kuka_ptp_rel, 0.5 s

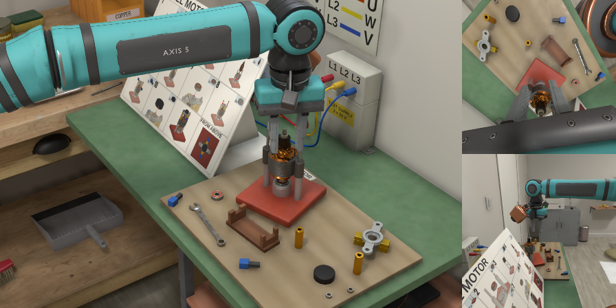R joints 7 2 87 -1 92 -82, 668 -80 186, -1 -2 -100, -97 26 0, 34. Camera 175 -961 853, 33 76 -56, 92 -40 0

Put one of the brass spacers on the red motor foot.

PTP_REL {A1 5.31, A2 -2.22, A3 4.41, A4 9.71, A5 -6.71, A6 11.45}
